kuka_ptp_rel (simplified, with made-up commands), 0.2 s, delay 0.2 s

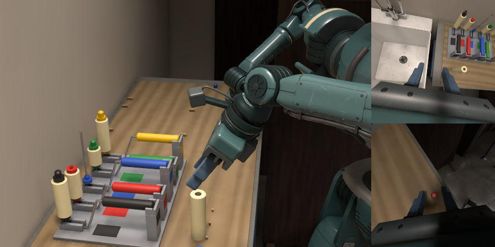R joints 90 118 -128 123 -128 89 155, 82 -552 43, -42 -35 -84, -65 76 1, 39. L joints 123 39 -110 109 -84 56 35, 506 84 323, 44 -31 -84, -58 -82 0, 44. Torso joints 476. Base. Camera 758 752 807, -29 -83 -48, -94 34 -2

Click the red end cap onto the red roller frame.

R: PTP_REL {A1 0.07, A2 -0.24, A3 -0.20, A4 -0.10, A5 0.04, A6 -0.07, A7 0.19}
L: PTP_REL {A1 -0.03, A2 -0.06, A3 0.00, A4 -0.07, A5 0.02, A6 0.00, A7 -0.02}
